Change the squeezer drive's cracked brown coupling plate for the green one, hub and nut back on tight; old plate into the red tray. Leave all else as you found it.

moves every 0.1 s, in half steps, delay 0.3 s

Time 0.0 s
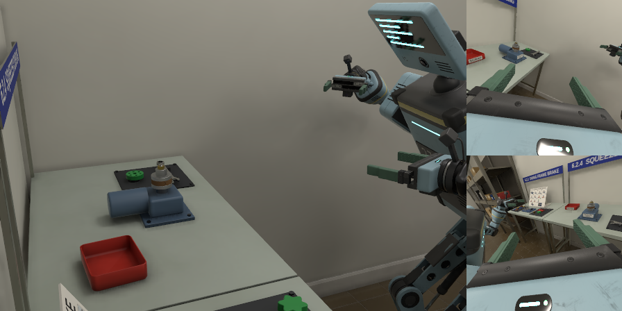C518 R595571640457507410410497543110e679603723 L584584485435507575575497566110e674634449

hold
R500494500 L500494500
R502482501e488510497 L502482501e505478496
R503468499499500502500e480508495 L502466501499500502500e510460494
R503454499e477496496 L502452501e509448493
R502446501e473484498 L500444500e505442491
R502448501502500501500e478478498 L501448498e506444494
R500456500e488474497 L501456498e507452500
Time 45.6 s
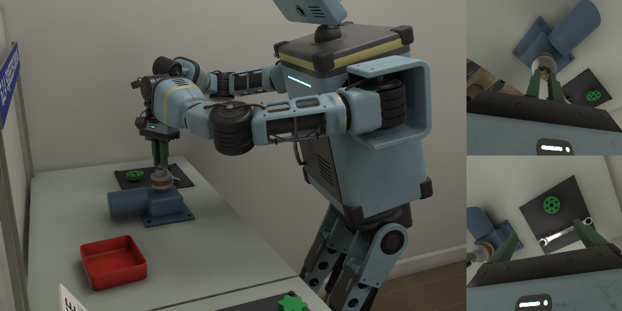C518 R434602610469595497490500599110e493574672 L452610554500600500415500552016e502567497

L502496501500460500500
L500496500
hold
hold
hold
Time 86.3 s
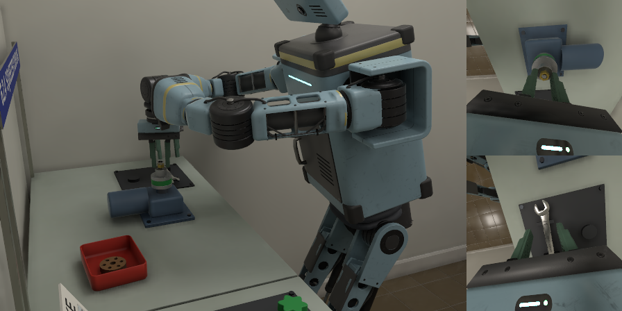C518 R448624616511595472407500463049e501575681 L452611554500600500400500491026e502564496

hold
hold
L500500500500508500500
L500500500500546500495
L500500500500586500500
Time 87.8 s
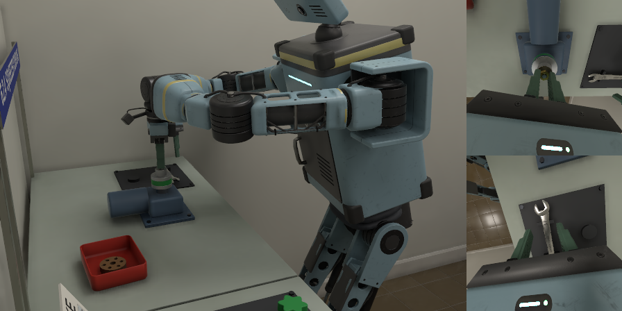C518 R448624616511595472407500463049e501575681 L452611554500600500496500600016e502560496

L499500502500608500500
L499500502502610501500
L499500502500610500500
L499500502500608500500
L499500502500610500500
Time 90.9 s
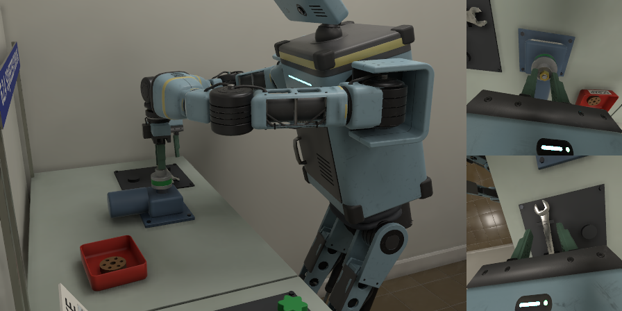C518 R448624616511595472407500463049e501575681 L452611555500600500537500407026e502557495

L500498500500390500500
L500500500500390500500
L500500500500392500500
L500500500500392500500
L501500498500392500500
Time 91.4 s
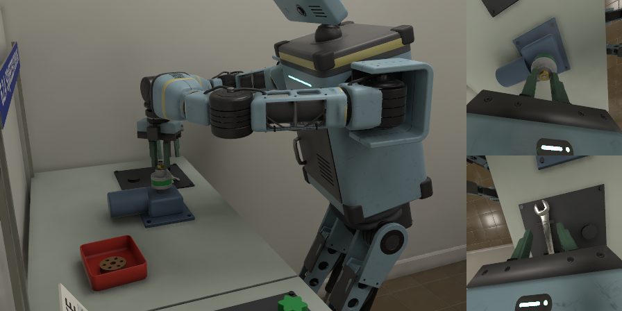C518 R448624616511595472407500463049e501575681 L452611555500600500598500482026e501558495

L501500498500390500500
L500500500500390500500
L500502500500390500500
L500500500500392500500
L500500500500392500500
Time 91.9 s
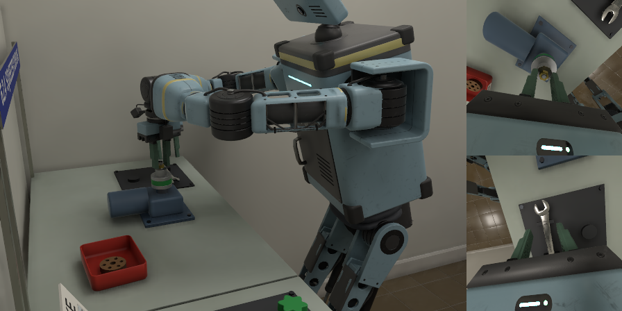C518 R448624616511595472407500463049e501575681 L452611554500600500568500574026e502559495

L500500500500392500500
L500500500498390499500e500512504
L500500500498390499500
L499500502500390500500
L498498499500390500500
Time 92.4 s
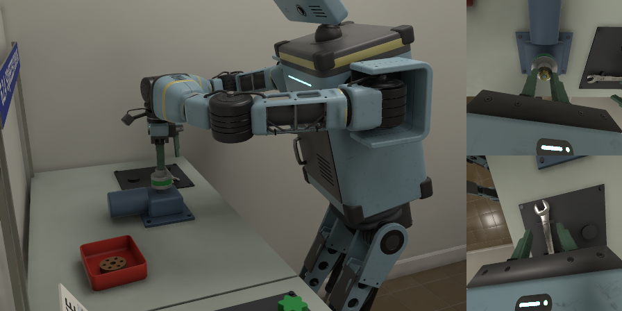C518 R448624616511595472407500463049e501575681 L452611554500600500474500597026e502560495

L500500500500390500500
L500502500500392500500
L500500500500414500500
L500500500500458500500
hold
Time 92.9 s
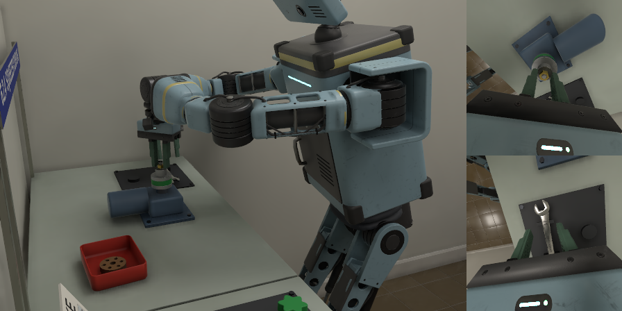C518 R448624616511595472407500463049e501575681 L452611554500600500404500529026e502563496

hold
L500500500500500500486
hold
hold
hold
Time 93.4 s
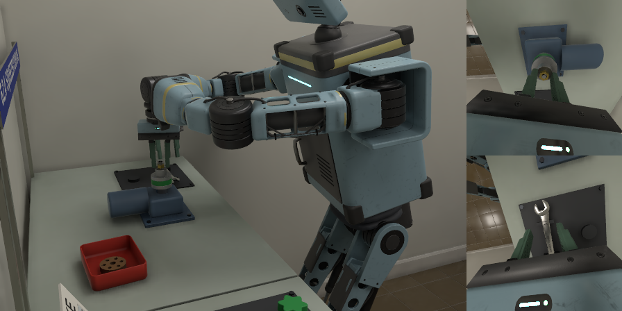C518 R448624616511595472407500463049e501575681 L452611555500600500400500491026e502563496

L500500500500508500500
L500500500500546500495
L500500500500586500500
L500500500500604500500
L500500500500608500500
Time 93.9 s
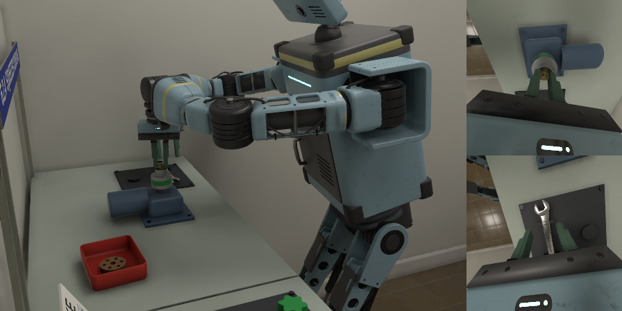C518 R448624616511595472407500463049e501575681 L452611555500600500400500493017e502563496

L500500500500608500500
L500500500500610500500
L500500500500610500500
L500500500500610500500
L500500500500608500500
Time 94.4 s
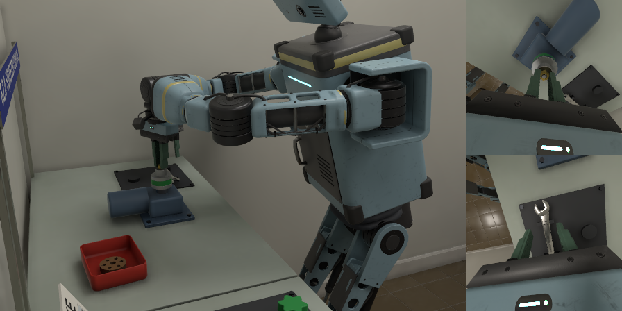C518 R448624616511595472407500463049e501575681 L452611555500600500432500574016e502562496

L500500500500608500500
L499500502502610501500
L499500502502610501500
L499500502500608500500
L499500502500608500500
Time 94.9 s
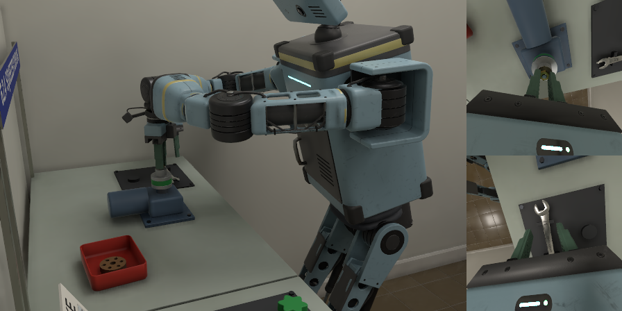C518 R448624616511595472407500463049e501575681 L452611554500600500526500597016e501560495

L499500502502610501500
L499500502502610501500
L499500502500610500500
L499500502500610500500
L501500503500608500500
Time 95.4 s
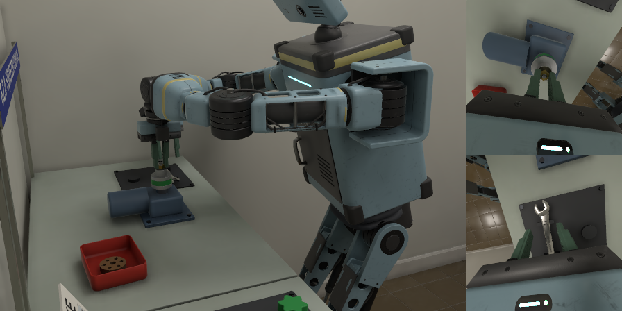C518 R448624616511595472407500463049e501575681 L452611554500600500596500529016e501559495

L501500503500608500500
L501500503500610500500
L502500501500610500500
L502500501501610498500
L502500501501610498500
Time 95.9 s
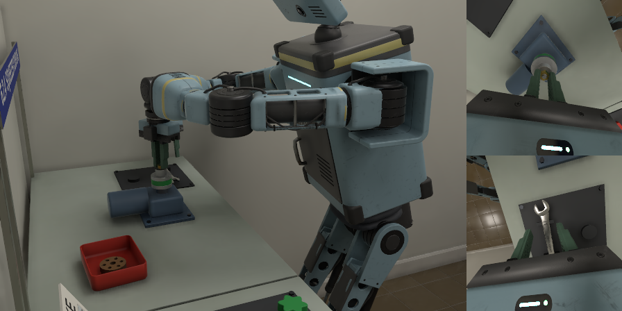C518 R448624616511595472407500463049e501575681 L452611554500600500576500435016e501557495

L502500501500608500500
L502500501500600500500
L502500501500564500500
L502500501500524500500
hold
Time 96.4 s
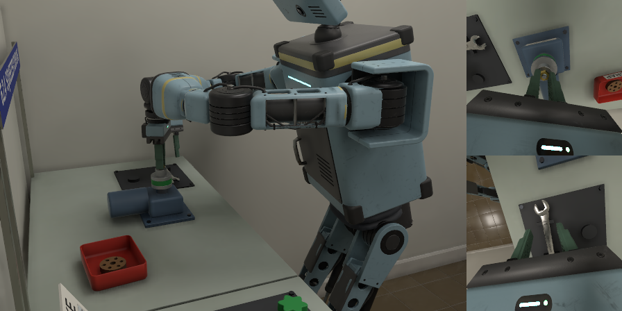C518 R448624616511595472407500463049e501575681 L452611554500600500485500401016e501557495

hold
L502500501501500498510
hold
L502500501500500500500
hold
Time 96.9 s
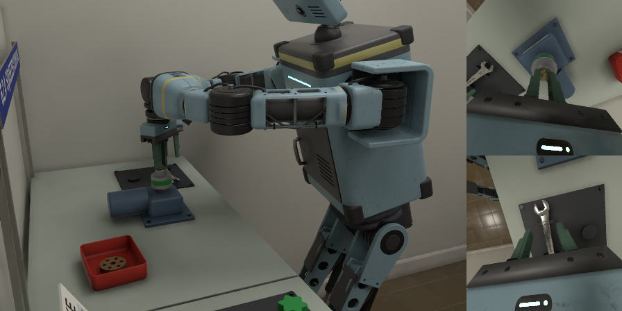C518 R448624616511595472407500463049e501575681 L452611554500600500458500409016e501556495

L498500499500476500500
L498500499500432500500
L500500500500402500500
L500500500500392500500
L501500498500392500500
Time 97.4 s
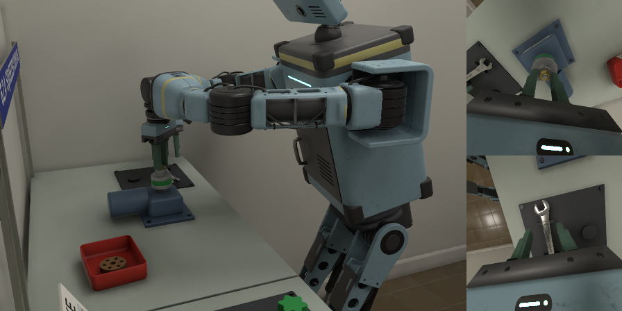C518 R448624616511595472407500463049e501575681 L452611555500600500470500405026e501557495

L500500500500390500500
L500500500500390500500
L500500500500390500500
L500500500500390500500e502512501
L500500500500392500500
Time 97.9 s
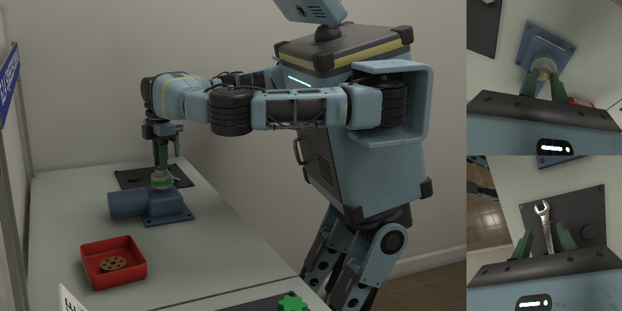C518 R448624616511595472407500463049e501575681 L452611555500600500563500422026e501557495

L500502500500392500500
L500502500500392500500
L500500500500392500500
L500500500500390500500
L500500500500390500500
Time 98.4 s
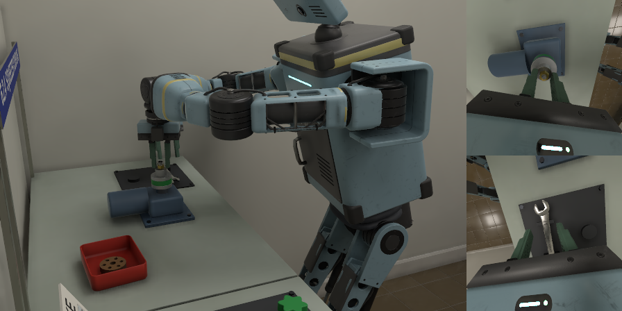C518 R448624616511595472407500463049e501575681 L452611555500600500599500512026e502559495

L500500500500390500500
L500500500500392500500
L500500500500392500500
L500500500500392500500
L500500500500390500500
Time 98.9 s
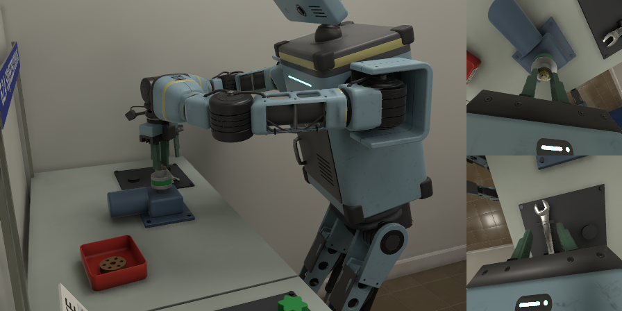C518 R448624616511595472407500463049e501575681 L452611555500600500543500590026e502560495

L500500500500390500500
L500500500500390500500
L500500500500392500500
L500500500498392499500
L500500500498390499500
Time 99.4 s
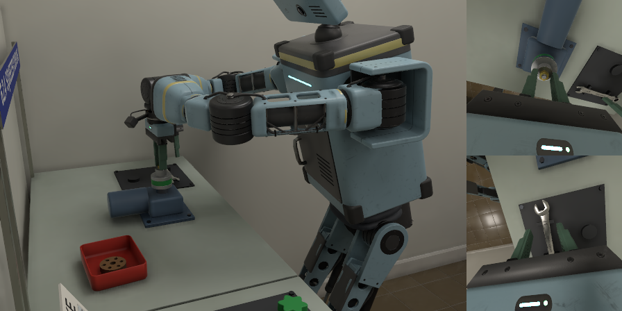C518 R448624616511595472407500463049e501575681 L452611555500600500446500584026e502561495

L500500500500392500500
L500500500502416501500
L501500498500458500500
hold
L500500500500498500500
